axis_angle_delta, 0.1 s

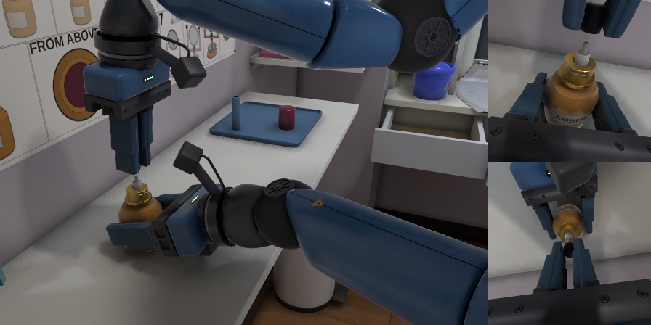R 536 125 126, 10 1 -99, -11 99 0, 14. L 546 126 32, 95 11 -29, 12 -99 0, 59. Base. Camera 173 467 358, 46 -77 -45, -86 -51 -1

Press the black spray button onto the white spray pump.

right position: 0.0 0.0 -0.4; rotation: 0.95 0.31 -0.08 0.3; gripper: 0.0
left position: 0.0 0.0 0.0; rotation: 0.47 0.23 0.85 0.1; gripper: 4.9
base: 0.0 0.0 0.0
